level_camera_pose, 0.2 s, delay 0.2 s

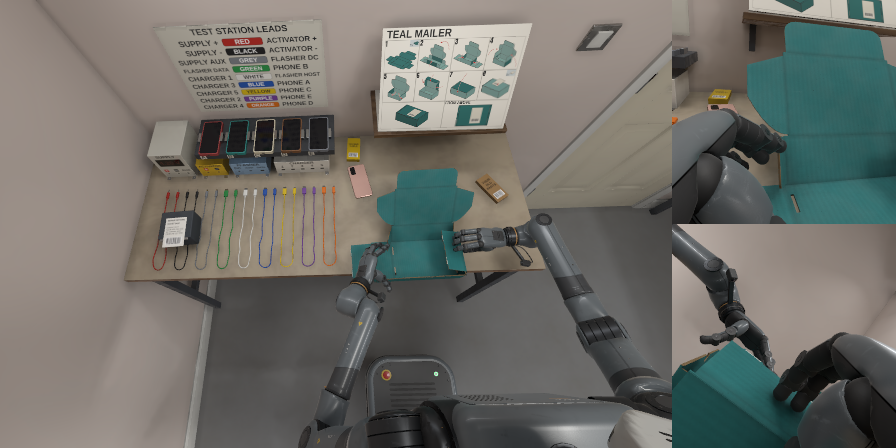R 396 1040 367, -71 71 -1, -71 -71 -3, 49, tips 17 15 124, 26 79 125, 6 81 125, -15 79 121. L 137 1043 315, 68 69 25, 14 22 -97, 96, tips 17 37 107, 29 -107 123, 6 -111 124, -19 -113 119. Base. Camera 1940, -3 91 41, 100 3 0
R599760342429571499429429497049t500500500i500500500m500500500r500500500 L534761329568569525514522403096t500500500i500500500m500500500r500500500 B500500500

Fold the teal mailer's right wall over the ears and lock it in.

R599761342430571499429430497048i500499500m500498500 L535761333568568527515523404096i500498499
